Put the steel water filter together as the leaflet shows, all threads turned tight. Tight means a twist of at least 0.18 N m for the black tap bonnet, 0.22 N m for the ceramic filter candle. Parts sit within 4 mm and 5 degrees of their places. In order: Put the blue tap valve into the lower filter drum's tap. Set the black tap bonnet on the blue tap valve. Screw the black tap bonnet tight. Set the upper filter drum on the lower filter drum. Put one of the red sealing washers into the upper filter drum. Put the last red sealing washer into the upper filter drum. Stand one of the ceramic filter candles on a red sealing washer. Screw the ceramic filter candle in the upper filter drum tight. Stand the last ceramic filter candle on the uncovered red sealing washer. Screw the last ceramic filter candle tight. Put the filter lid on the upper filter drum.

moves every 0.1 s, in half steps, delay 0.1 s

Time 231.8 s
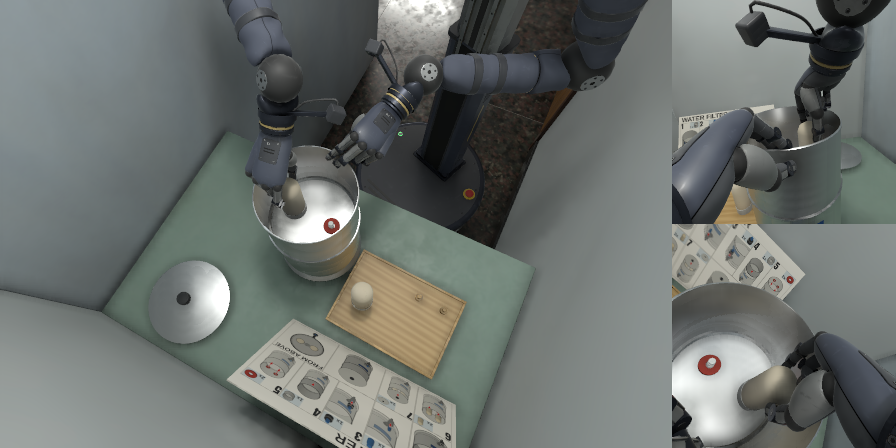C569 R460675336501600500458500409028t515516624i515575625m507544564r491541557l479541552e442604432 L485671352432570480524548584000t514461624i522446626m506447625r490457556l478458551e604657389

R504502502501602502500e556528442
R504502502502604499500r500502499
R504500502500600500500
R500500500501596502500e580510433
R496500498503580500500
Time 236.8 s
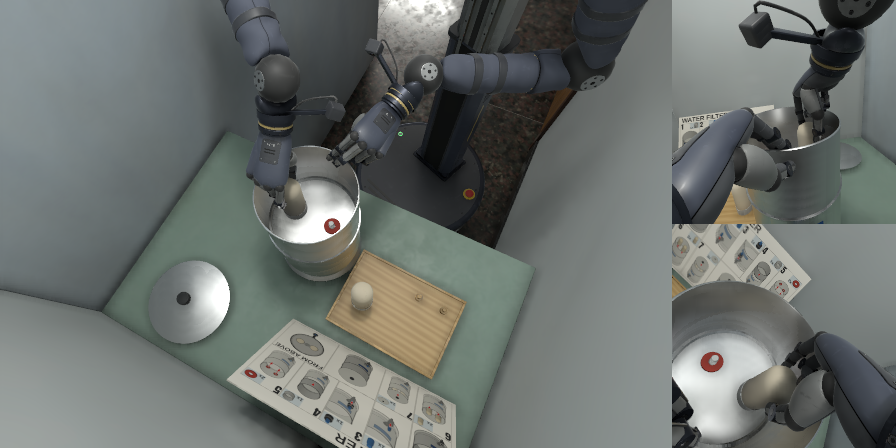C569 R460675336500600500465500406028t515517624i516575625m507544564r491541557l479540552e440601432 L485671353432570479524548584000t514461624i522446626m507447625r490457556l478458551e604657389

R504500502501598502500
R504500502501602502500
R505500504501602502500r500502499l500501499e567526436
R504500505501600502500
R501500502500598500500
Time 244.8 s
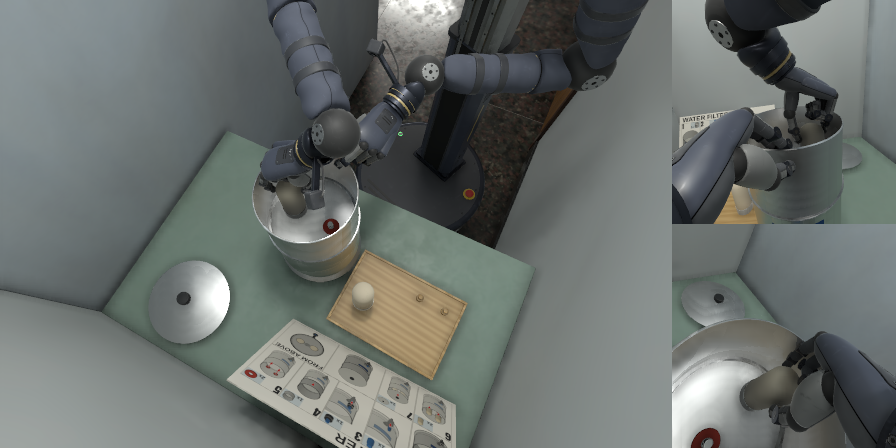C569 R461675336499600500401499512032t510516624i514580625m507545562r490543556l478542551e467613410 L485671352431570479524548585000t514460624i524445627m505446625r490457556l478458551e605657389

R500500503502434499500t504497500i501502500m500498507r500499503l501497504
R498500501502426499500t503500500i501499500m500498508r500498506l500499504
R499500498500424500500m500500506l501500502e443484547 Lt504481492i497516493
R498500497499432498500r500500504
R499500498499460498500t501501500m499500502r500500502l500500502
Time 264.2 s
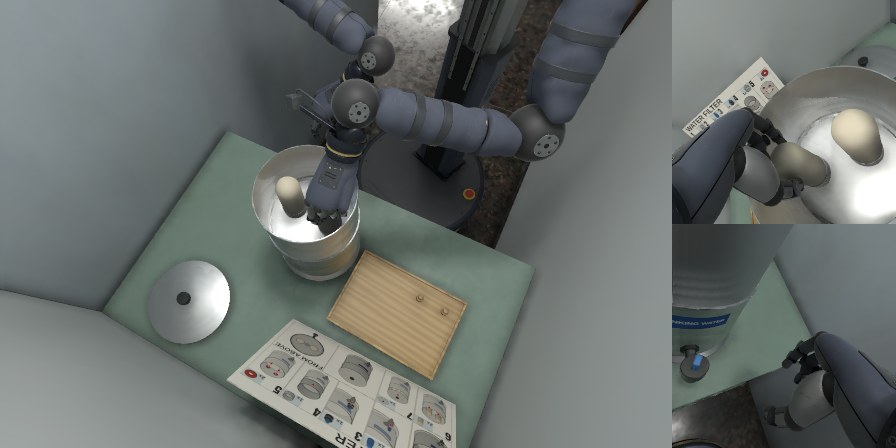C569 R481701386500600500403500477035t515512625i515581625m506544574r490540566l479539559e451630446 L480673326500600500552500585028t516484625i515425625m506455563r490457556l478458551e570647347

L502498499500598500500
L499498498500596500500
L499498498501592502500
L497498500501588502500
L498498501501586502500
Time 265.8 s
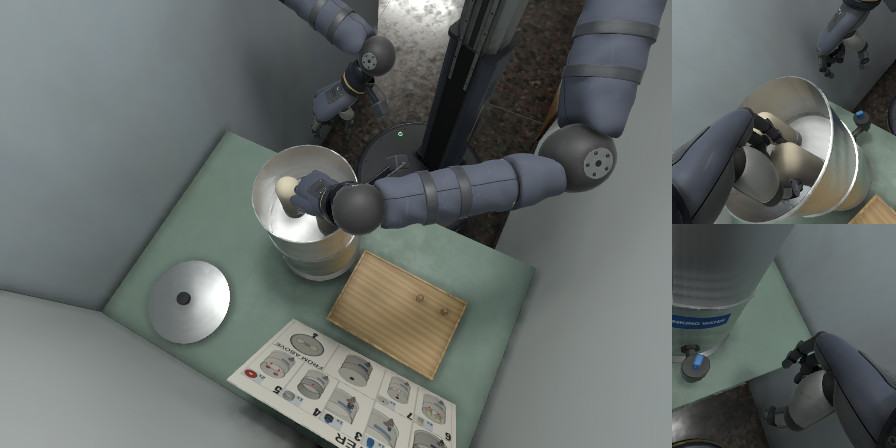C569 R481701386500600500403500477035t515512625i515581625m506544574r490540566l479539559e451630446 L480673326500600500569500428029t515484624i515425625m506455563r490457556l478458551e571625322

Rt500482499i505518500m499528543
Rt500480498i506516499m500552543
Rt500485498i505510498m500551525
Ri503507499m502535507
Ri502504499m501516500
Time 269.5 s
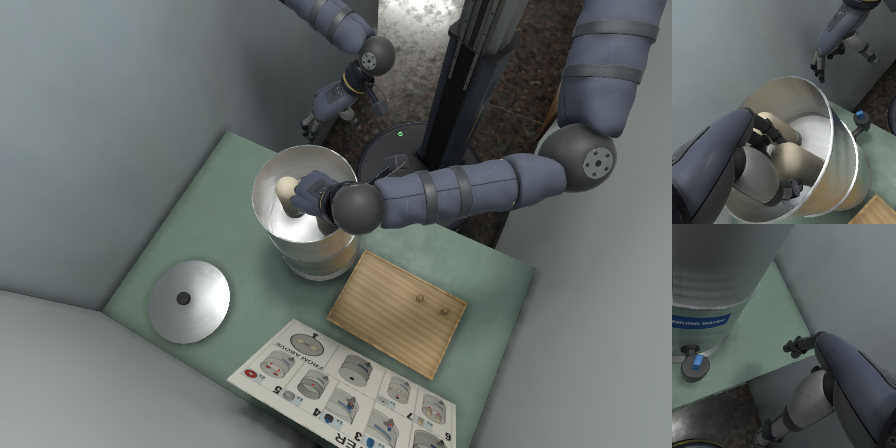C569 R481701386500600500403500477096t515487623i524606624m506606625r490540566l479539559e451630446 L480673326500600500569500428029t515484624i515425625m506455563r490457556l478458551e571625322

R539442488483488491500t500516501i500485501m500488500e487486500 L502500499500494500500t500501500i500499500
R545426483473482485500t500513500i500488500m500488500e476478511 L500500500500488500500t500502500i500498500
R544416479465478481500t500514500i500488500m500488500e470472520 L498496501500460500500t500503500i500498500
R539412472461474482500t500514500i500488500m500488500e468470524 L497494502499430498500t501504500i500497500
R531412461458472492500t500513500i500488500m500488500e473472514 L498496501500412500500i500497500e549520511
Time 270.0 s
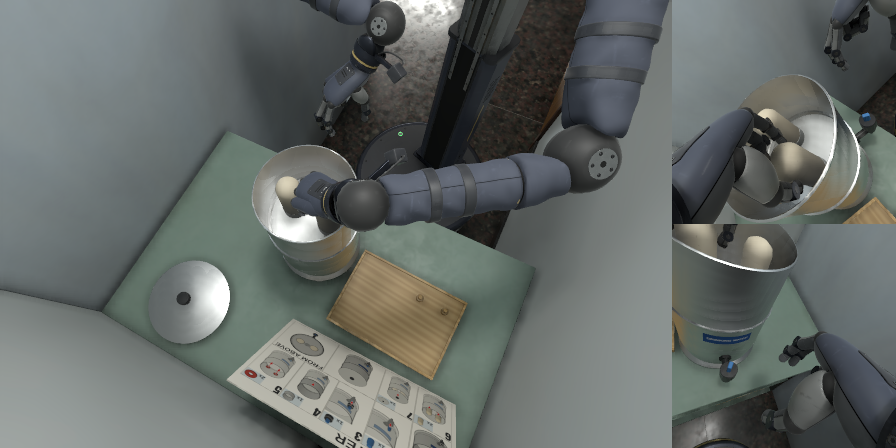C569 R491685382511598482407504465063t515509624i524585625m506589625r490540566l479539559e447626448 L480673326500600500579500439033t514486624i516422625m506455563r490457556l478458551e574626322

R519412450456474506500t500509500i500490500m500488500e482474496 L500498497500406500500m500501503r500501502l500501502
R503424445457480520500t500502500i500495500m500489500e491478485 L501498494500404500500t500499500m500501506r500501504l501503503
R488440441459486529500t500502500i500497500m500495500e497482480 L501498494500404500500t500499500m500500506r500503505l500502505e508542539
R475454438459488532500t501500500i500498500m500500499e497482482 L502502499500400500500m500500506r500501506
R462466438460490531500t501508499i499494499m500498499r500501499l500500499e494484489 L502502503498396501500i499499500m500500505l501501503
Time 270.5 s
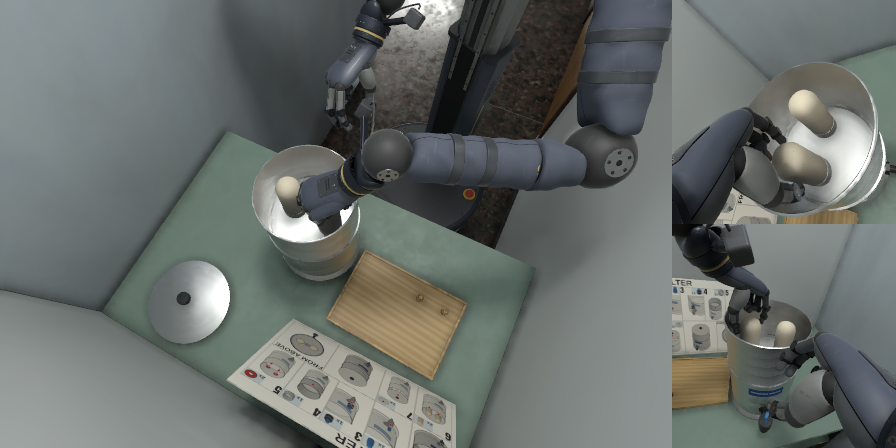C569 R495663367510586449417479448035t515522624i524572625m506571625r490540566l479539559e442619446 L480672326501600500598499519036t515488624i516420625m506456568r490459560l479461555e583634328

R457486445466492521500t500502500i500498500m500498500r500500501l501500500e493488498 L501502504497392500500m500501504r500499503l501500502
R460506455474492512500t500507498i500497499m500495499r500500499l500500499e494494505 L499502506499390498500i500499500r500500502
R475522474485494507500t499497501i500503501m500500501r500500501l500500501 L500504503499388498500r500500502l500500501
R490528490 L500506500499396498500m500500501l500500501
R500520500t500496501i500503500 L498504501500434497500l500500501
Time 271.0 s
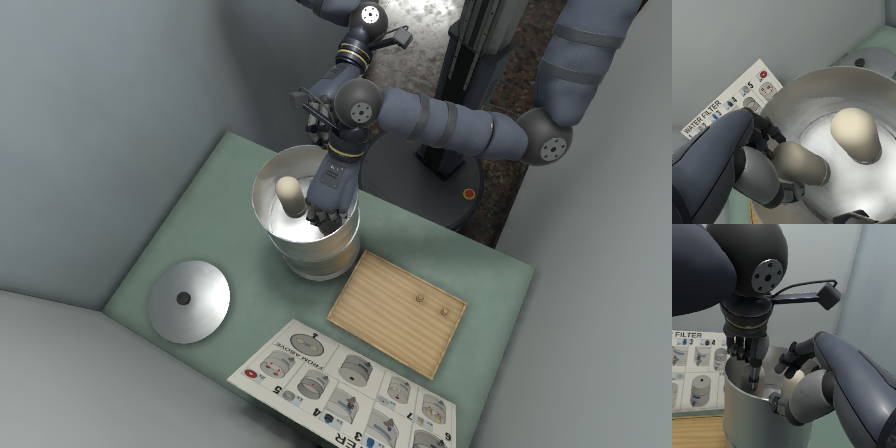C569 R485660353501570428428451451026t515527623i524568625m506569624r490540565l479539559e441617446 L480673326499600500537500593036t515488624i515419625m506457574r490460565l479461558e568646345

L501500502500476497500
L503500500
R502500499
hold
hold
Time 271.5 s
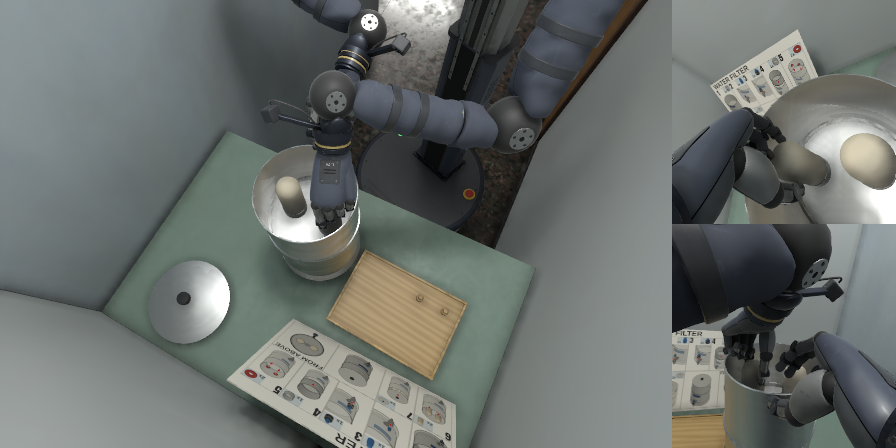C569 R486663353501569428428451451032t515523624i524570625m506570626r490540566l479539560e442619446 L481673326500600500509500600036t515488624i515419625m506457574r490460566l479461559e561647351

R497500502
L497502500
hold
L500500500
hold
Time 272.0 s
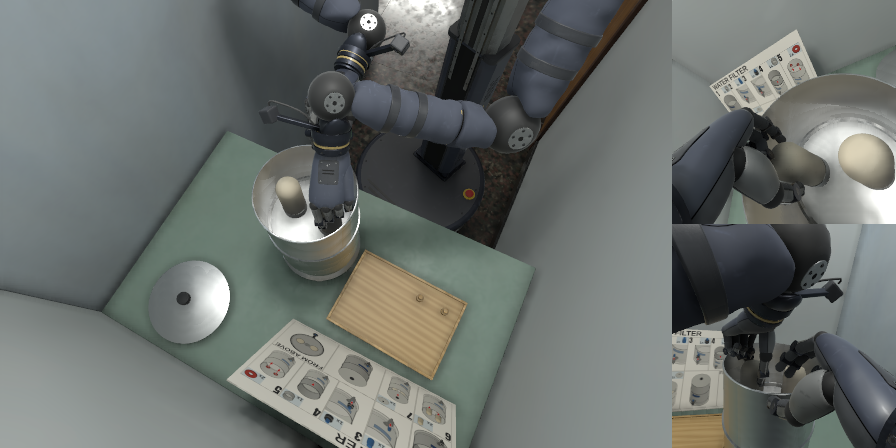C569 R485663353501570428428451451032t515523624i524570625m506570626r490540566l479539560e442618446 L480674326500600500509500600036t515488624i515419625m506457574r490460566l479461559e560647351

hold
R500516500t500506500i500496500m500495500 L501498502t500495500i500505500
R500530500
R501536502t500506500m500494500e509512498 Lt500495500i500505500
R501530502t500505500i500496500m500494500 L502500499500502500500t500496500i499500500
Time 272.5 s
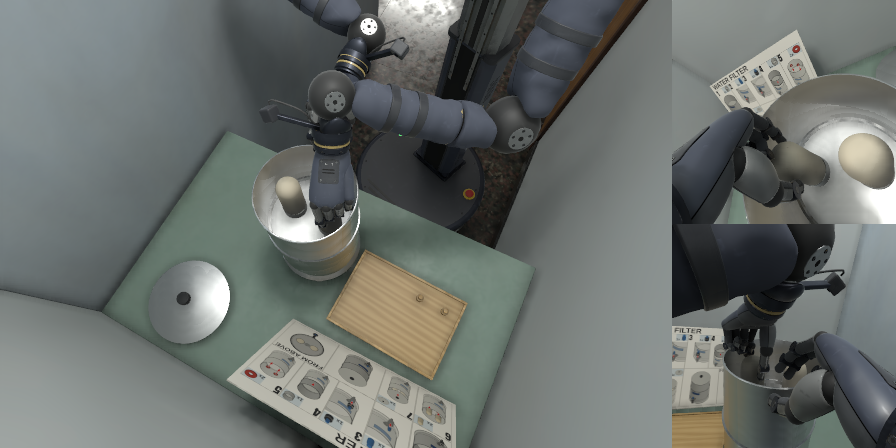C569 R485666353501570428428451451024t515528624i524568625m506567626r490540566l479539560e443620446 L480673326500600500509500600031t515485625i515422626m506457574r490460566l479461559e560647351

R500522500t500504500m500494500 Li500505499
R500516500t500504500i500496501m500494500 L500500500500510500500t500488498i501513498m500500497r500500497l500499498
Rt500504500i500496501m500494500 L501500502500544500500t501480496i502521496l501500497e540494469
Rt500504500i500495500m500494500 L502498503500580500500t501479496i503521496m500500497r500500497l501499497
Rt500505500i500493500m500494500 L503496500500600500500t501478495i503523495m500500497r500500497l501499498
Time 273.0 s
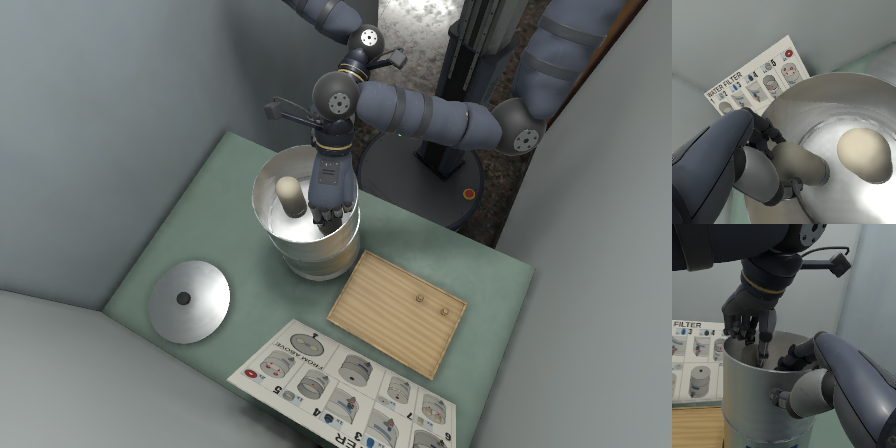C569 R485672353501569428428451451011t515534625i524562626m506558626r490540566l479539560e444622446 L480673326500600500524500597028t515483624i514423625m506457572r490460564l479461557e564647348

Rt500505500i500493499m500500499 L502496499501606502500m500500497r500500497l500500498
Rt500503500i500493500 L500496497501606502500m500500497r500500497l500500498
Rt500504499i500497499m500496498 L498496497501604502500m500500497r500500497l500500498
Rt501511496i498493497m500490497r500500498l500500498 L498496497501598502500
Rt502519492i497489495m499488495r500500497l501500497 L496494498501594502500m500500497r500499497l500499498
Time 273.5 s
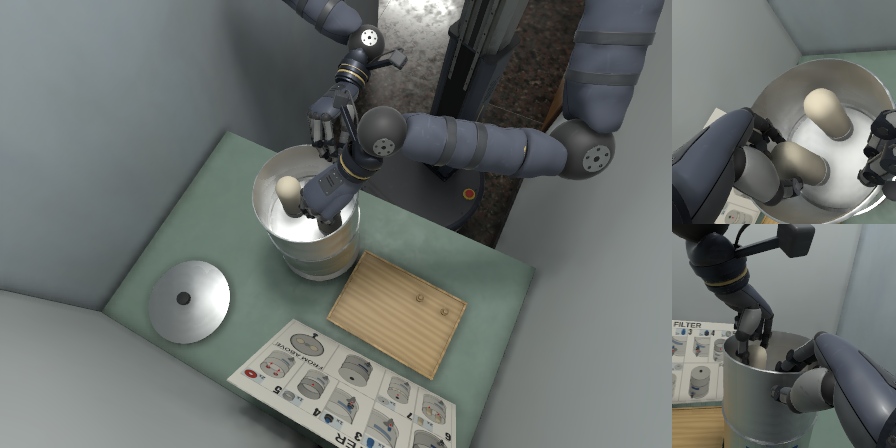C569 R485671353501570428428451451004t515537625i525557627m506556625r490540566l479539560e444622446 L480673326501600500593499537027t516483624i515424625m506457567r490460559l479460554e582637332

Rt502522490i497489495m499488494r500500497 L497494500501592502500
Rt502521491r500500497l501501497 L497496502501592502500
Rt502520492r500500497 L500498503501594502500t499478495m500499498r499499499l500499499
Rr500500497l500500498 L501500502501588502500
Rr500500497l500500498 L501500502501556502500
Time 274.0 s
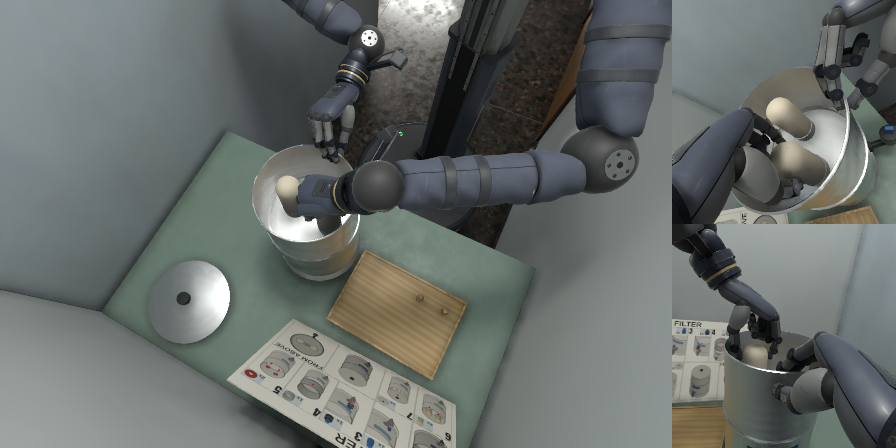C569 R485672353501570428428451451000t515540624i523555625m508553626r490540562l479540555e444622446 L480673326500600500589500454027t516482624i515424625m506456564r490459557l478459552e578627322

hold
Rr500501497l500501498
hold
hold
Rr499501499l500501499
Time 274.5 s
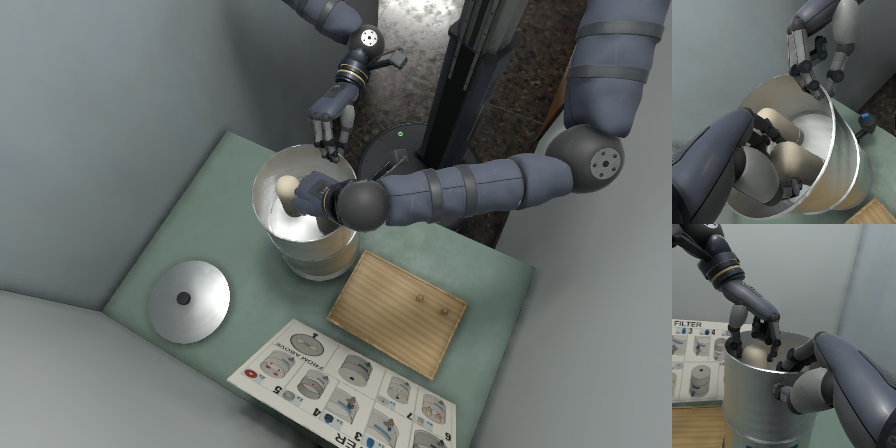C569 R485672353501570428428451451000t515540624i523555625m508553626r490541557l479541552e444622446 L480674326500600500575501434028t515482624i515424625m506456563r490458556l478458551e573625322

R501498502
L502498499
Rr500501499
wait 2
L502500499499498498500t500489498i502512498
L502500499499496498500t500501500i500501500
L503498500500496500500t500502500i500499500
Rt503520492i499491497m498488494r500501500 L501498502500490500500t500503500i500498500
L498498501500462500500t500503500i500497500
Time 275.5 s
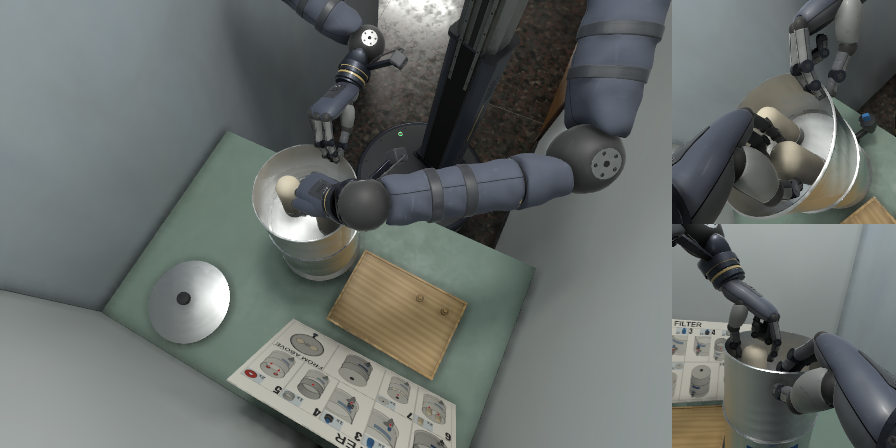C569 R485672353501570428428451451000t515540624i523555625m508553626r490542556l478542551e444622446 L480673326500600500576500435030t515484624i515421625m506456563r490458556l478458551e574625322

R501498502 L497496502500432500500t500503500
L498494501500416500500t500503500m500501502r500501502l500501501
L499496498498412501500m500501506r500501504l501502503
L500498497500410500500t500501500l501503504
L502500499501406502500m500500506r500501506l501501505
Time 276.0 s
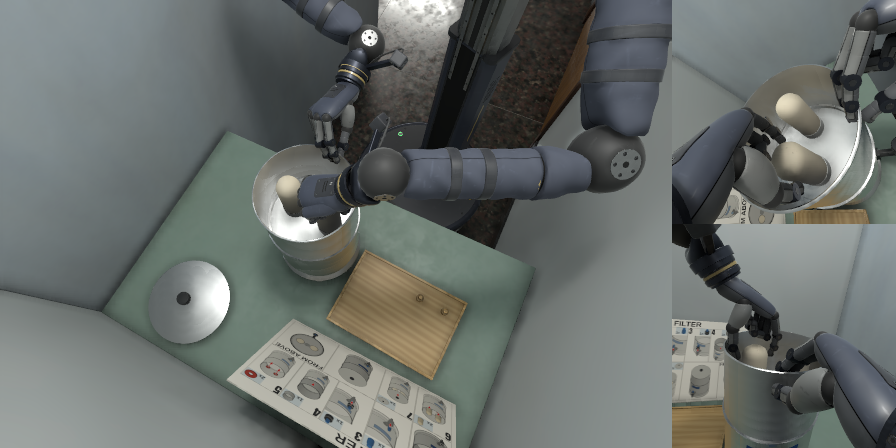C569 R485672353501570428428451451000t516540624i524555625m508553626r490543556l478542551e444622446 L480673326501600500599499489035t515488624i515419625m506457566r490459558l478459552e583628323

L503500500500402500500m500500505
L502500503499398498500m500500504r500500504l500500502
L502502506499394498500m500500503r500500502l500500502
L502502506499392498500r500500502
L501504502499392498500l500500502
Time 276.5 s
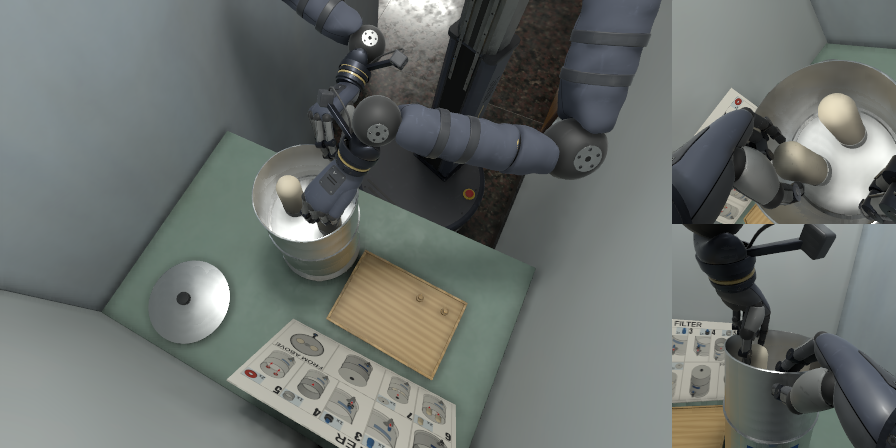C569 R485672353501570428428451451000t516540624i524555625m508553626r490543556l478542551e444622446 L481673326500600501570500572035t515488624i515419625m506457573r490460565l478461558e577641336

L500504500499400498500
L500502503499436498500
hold
hold
hold
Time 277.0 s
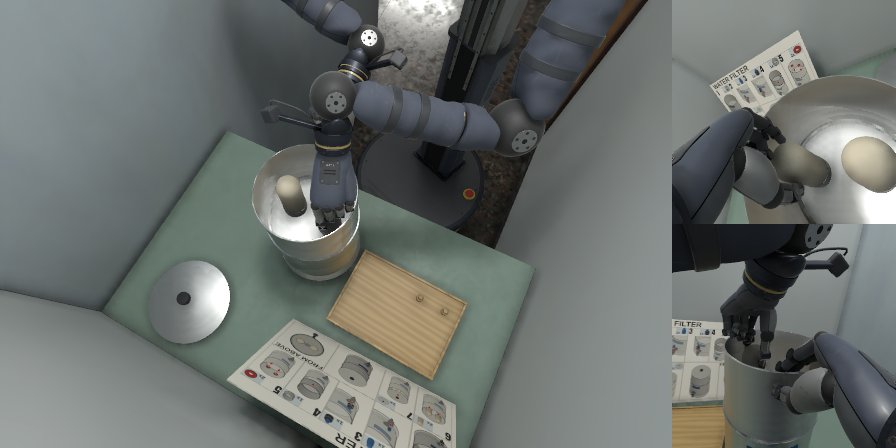C569 R485672353502570428428451451000t516540624i524555625m508553626r490543556l478542551e444622446 L480673326499600500508500600035t515488624i515419625m506457574r490460566l478461560e562646349

hold
Rt503520492m497488493
hold
L500500503
hold
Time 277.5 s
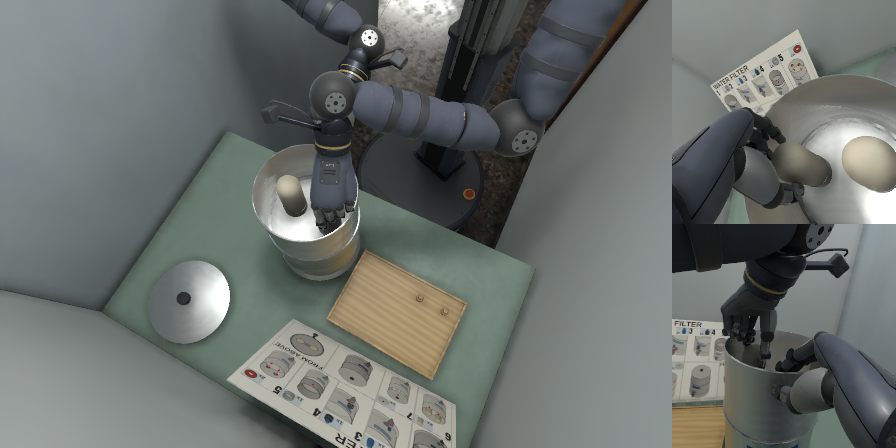C569 R485672353501570428428451451000t516539624i524555625m509553626r490543556l478542551e444622446 L480673326500600500509500600035t515488624i515419625m506457574r490460566l478461560e561646349

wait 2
Lt500495500i500505500
L498500501
Lt500495500i500505500
L500502500500502500500t500501500i500505500
Lt501496500
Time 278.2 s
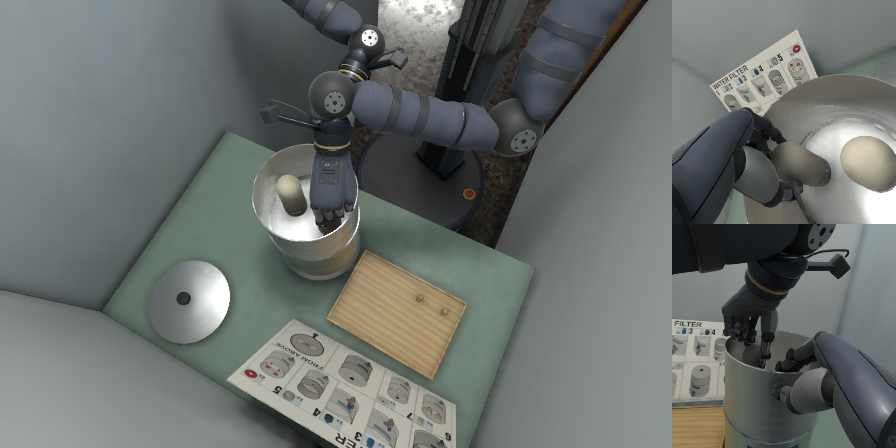C569 R485672353501570428428451451000t516539624i524555625m509553626r490543556l478542551e444622446 L480674326500600500509500600030t514485624i515423625m506457574r490460566l478461560e561646349

L501500502500510500500t501487498i501512498m500500497r500500498l501500498
L501498504500544500500t502478496i502519496r500500497
Rt504521491i498492497m496487493 L502498503500580500500t502478496i503520495m500500497r500500497l501499497
L503496500500600500500t501477496i503523495m500500497r500500497e580472433
Rm499489494 L502496499500606500500m500500497r500500497l501500498
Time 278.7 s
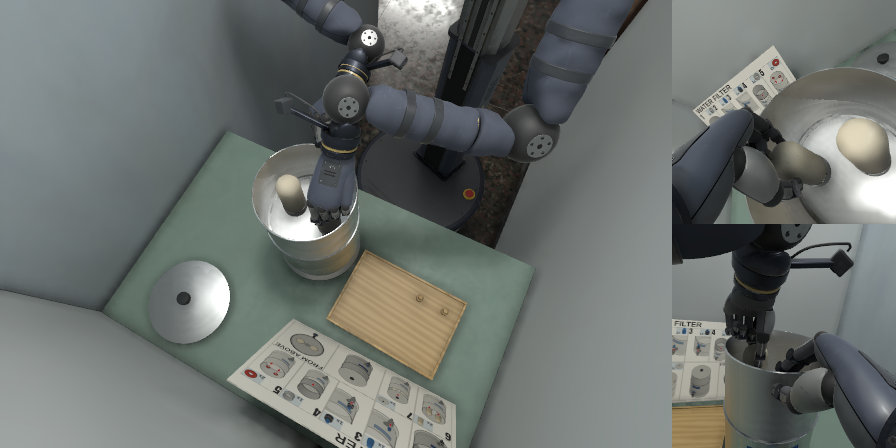C569 R485672353502570428428451451000t516539624i524555625m506553626r490543556l478542551e444622446 L480674326500600500540500592027t516483624i515424625m506457571r490460564l479461557e569645344

Rm504492496 L499496498500608500500m500500497r500500497l500500498
L498496497500606500500t499479495m500500497r500500497l500500498
Rm500489494 L498496497501600502500
L497496500503594500500i504524494m500500497r500499497l500499498
L498496501503592500500
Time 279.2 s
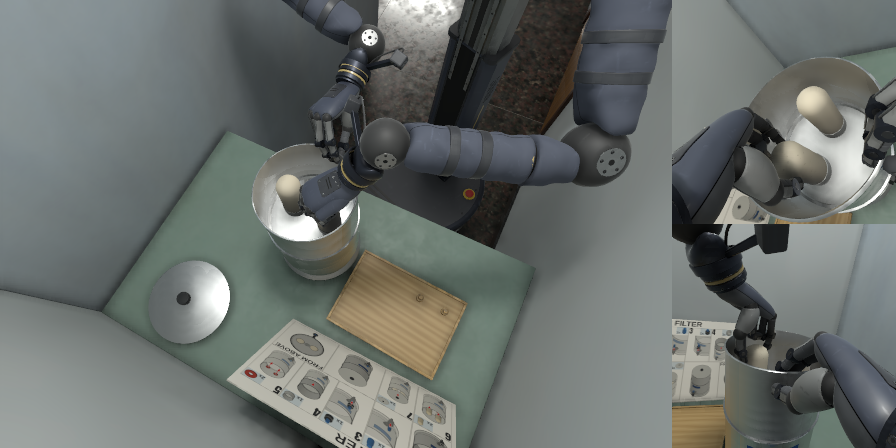C569 R485672353502570428428451451000t517540624i524555625m507553626r490543556l478542551e444622446 L480674326501600499598499519027t516483624i514424625m507457567r490460560l479460554e583633327

L498496504501590502500
L501498504501592502500m500499498r500499499l500499498
L502500503503588500500
L502500503501556502500
Rt503520491m498488493 L502500503500520500500m500499499r500499499
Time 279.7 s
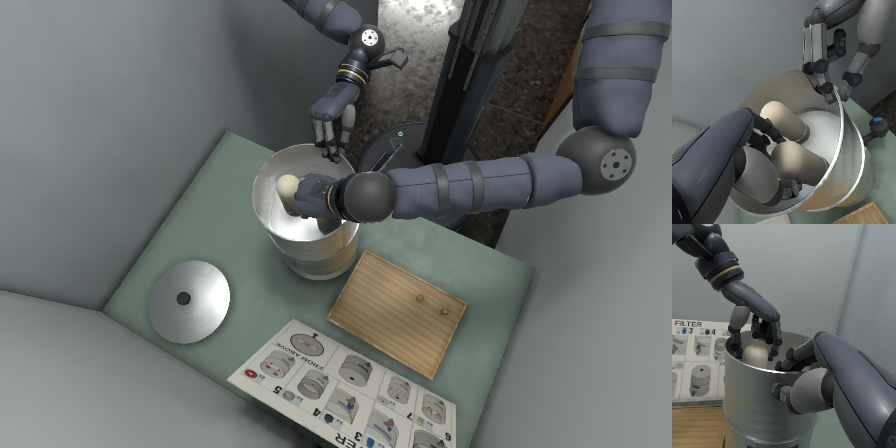C569 R485672353501570429428451451000t517540624i524555625m507553626r490543556l478542551e444622446 L480674326500600500580500440028t514483624i515424625m507456563r490459557l478458551e575624321

hold
L503500500
Lt502483497i501517496
Rt503520492m499489494 L503500500500498500500t501494499i501506499
L503500500500496500500t500501500i500499500
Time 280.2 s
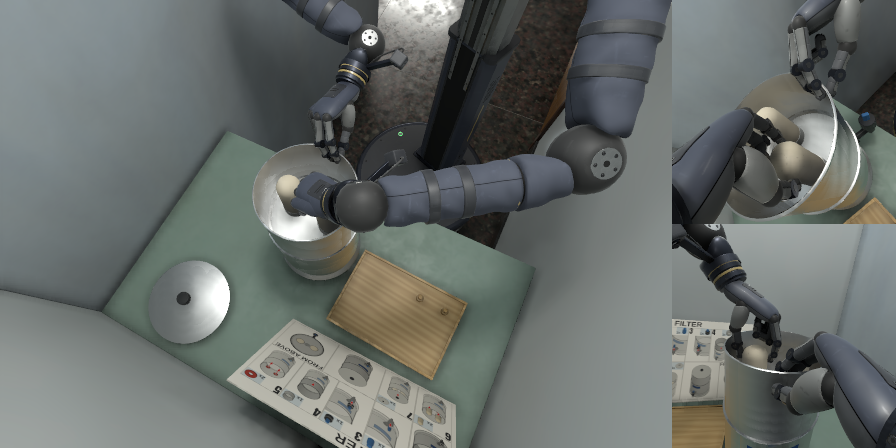C569 R485672353502570428428451451000t516540624i524555625m506552626r490543556l478542551e444622446 L480674326500600500575500433029t513483624i515424625m506455562r490458556l478458551e573624321

L502500499500494500500t500502500i500498500
L500500500499488498500t500503500i500498500
L498496501499462498500t500504500i500497500
L497494502498434501500
L497494500498418501500t501502500m500501504r500502502l500501501
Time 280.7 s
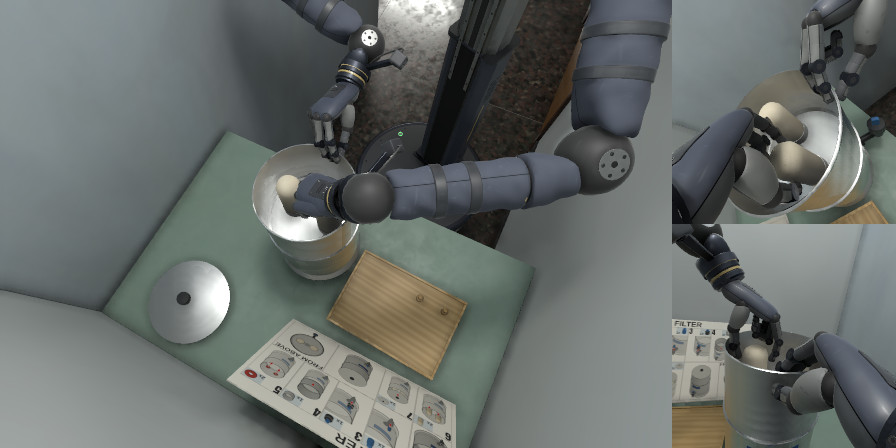C569 R485672353502570428428451451000t516540624i524555625m506553626r490543556l478542551e444622446 L480674326501600500587499451035t512487624i515420625m506455562r490458556l478458551e576624321

L500498497500412500500t502500500m500502507r500502506l501502505
L500498497501408502500m500501508l500501504e521536527
L500500497498406501500m500500506l500501503
L501500502500404500500t501500500m500500505r500500502l500500502
L502500503500398500500r500500502
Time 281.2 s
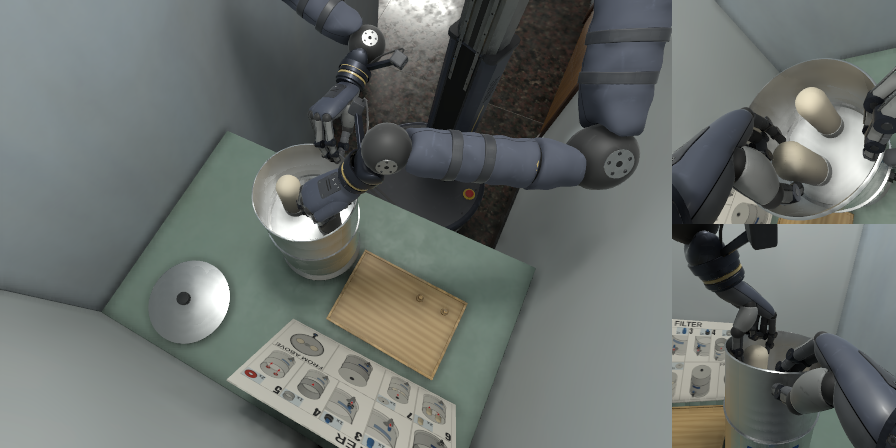C569 R485672353501570428428451451000t516540624i524555625m506553626r490543556l478542551e444622446 L480673326500600500595500531035t514488624i515419625m506456571r490460562l478460555e583632326

L504502505499394498500r500500502l500500502
L502502506499392498500r500500502
L500502503499390498500r500500502l500500502
L498504501499396498500e411520561
L498502501498434497500l501501502
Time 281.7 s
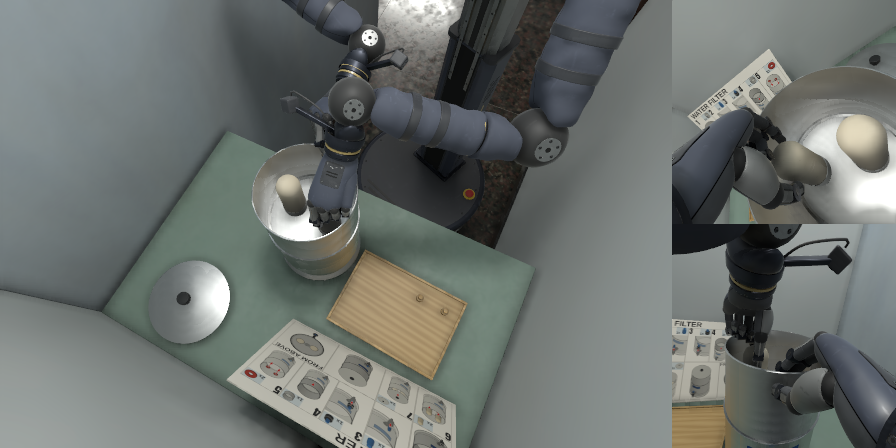C569 R485672353501570428428451451000t516540624i524555625m506552626r490543556l478542551e444622446 L480674326499600501527500596035t515488624i515419625m506457574r490460565l478460558e569644343

hold
hold
hold
hold
L498500501503500500500t500496500i500504500
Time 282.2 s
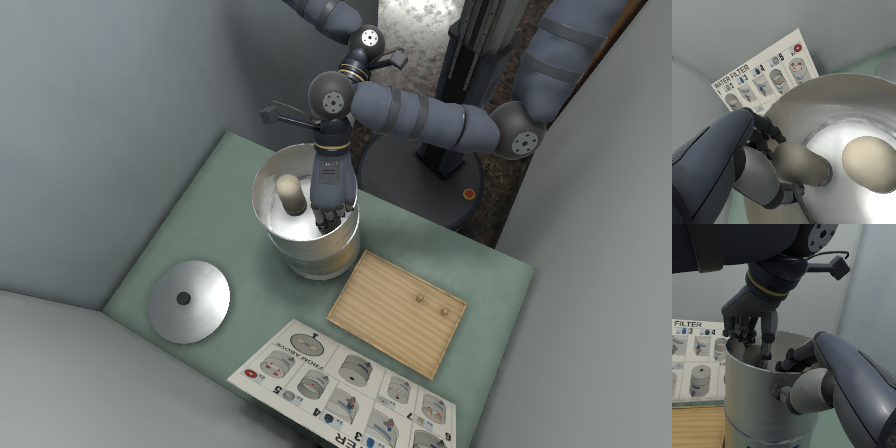C569 R485672353501570428428451451000t516540624i524555625m506552626r490543556l478542551e444622446 L480674326500600500508500600035t515488624i515419625m506457574r490460566l479461560e561645347

Lt500495500i500505500
Lt500495500i500505500
L500500500500502500500t500501500i500505500
L500500500500504500500t500497500
L500500500500510500500t501488499i501511498m500500498r500500498l500499498
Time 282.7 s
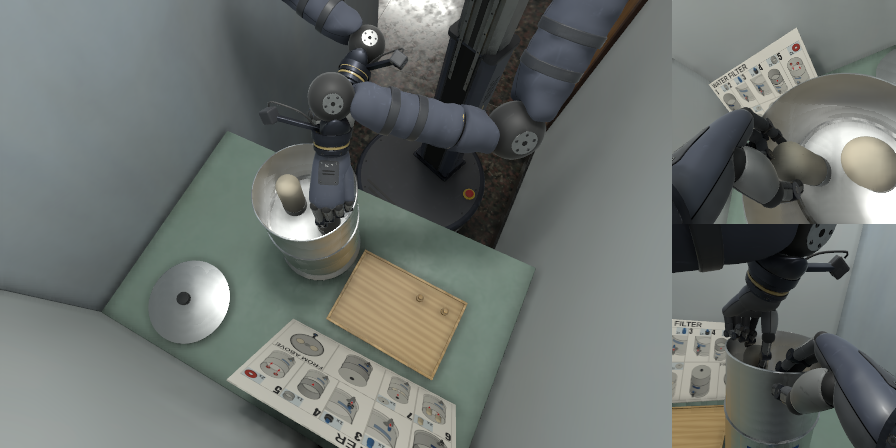C569 R485672353501570428428451451000t516540624i524555625m506552626r490543556l478542551e444622446 L480674326500600501509499600031t515486624i515424626m506457574r490460566l479461560e561645347

L501500502500544500500t501479497i502518496m500500497r500500497l501500497
L502498503500582500500t501478496i502520495m500500497l501500497
L501496502501602502500t501477495i502522495m500500497r500500497l501500497e584472435
L502496499501608502500i503522495m500500497r500500497
L500496497500608503500m500500497l500500498
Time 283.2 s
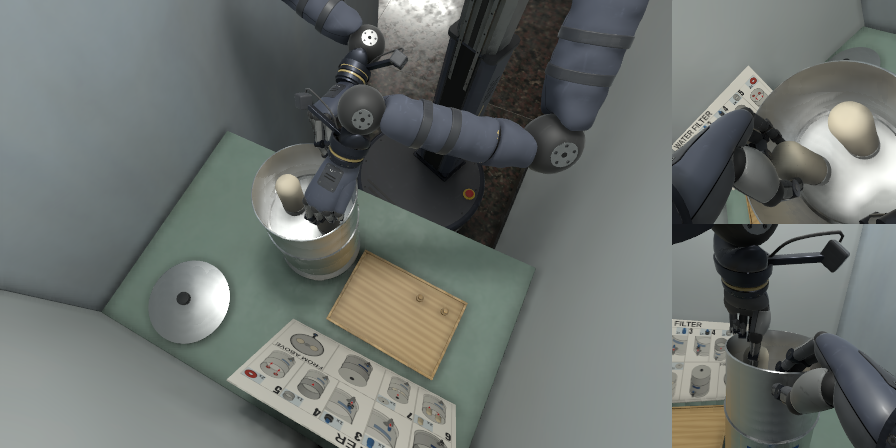C569 R485672353502570428428451451000t516540624i524555625m506552626r490543556l478542551e444622446 L480674326501600501565499576027t516483624i514424625m507457570r491460562l479461556e573642338

L499496498500606503500i504523495m500500497r500500497l500500498
L497496500501600502500
L496496501501594502500t500479496m500500497r499499497l500499498
L498496504501592502500
L499496506501590502500
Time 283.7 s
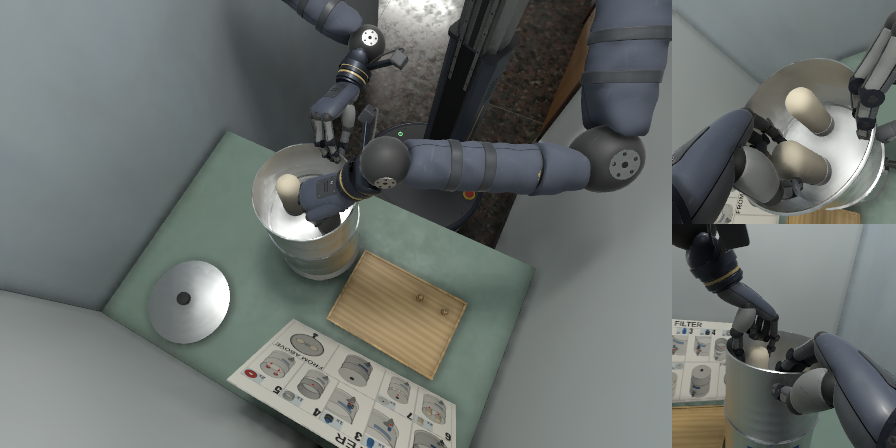C569 R485672353501570428428451451000t516540624i524555625m506552626r490543556l478542551e444622446 L480674326501600500600499494027t515483624i516424625m507456565r490460558l479460553e583629324

L501500504501592502500m500499498r500499499l500499499
L502502503503588500500
L502500503503556500500
Lr500498499l500499499
Rt502520492i498491496m499490494
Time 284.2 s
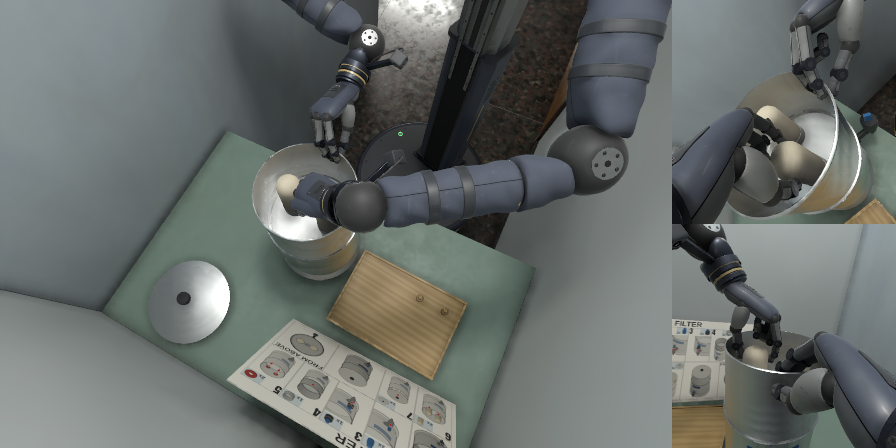C569 R485672353502570428428451451000t516539624i524555625m506552626r490543556l478542551e444622446 L480674326500600501575501433028t513483624i516424626m507455563r490459557l478459552e573623320

hold
Lt503484497i501518496
L503500500498498501500t501495499i500506499
L503500500498496501500t500501500i500499500r500501500
L502500499500494500500t500502500i501498500
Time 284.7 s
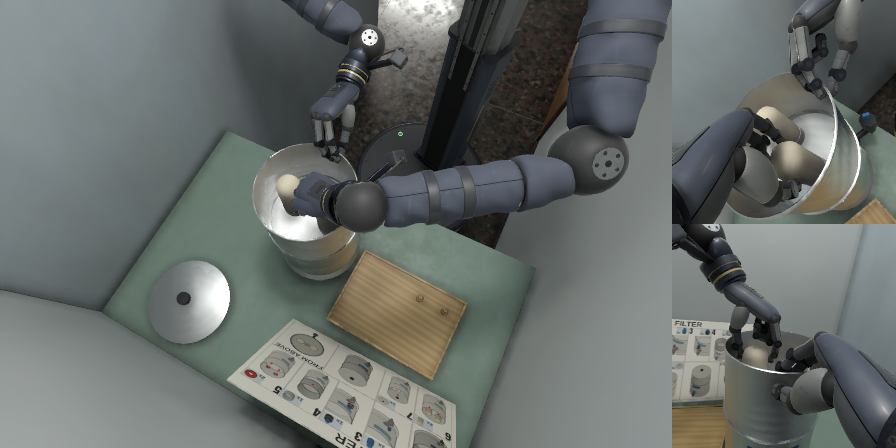C569 R485672353502570428428451451000t516539624i525554625m505552626r490543556l478542551e444622446 L480674326500600501575501434029t513484624i515423625m507455563r490457556l478458551e573623320

L500500500500488500500t501503500i501497500
L498498501500462500500t501504500i501497500
L497494502499434498500i500497500
L498496501500418500500i499499500m500501505r500500503l501502502
L499498498500412500500t501500500m500501506r500501503l500501503
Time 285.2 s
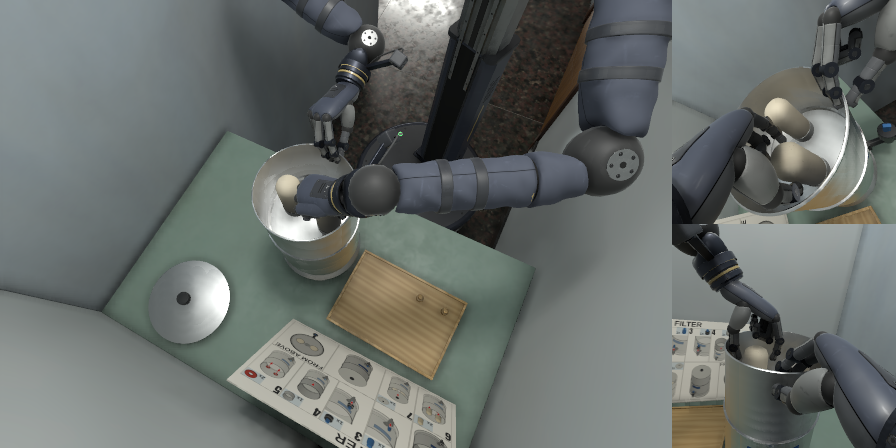C569 R485672353502570428428451451000t516539624i525554625m505552626r490543556l478542551e444622446 L479674326501600500593499464036t513488624i516419625m507456563r490458556l478458551e578624320

L499498496500410500500m500500507r500501507l501502506
L500498497500408500500m500500506l500501503
L503500500500402500500m500500505r500500503l501502503
L502500503500396500500t501500500r500500502l501501503
L502500503499392498500r500500502
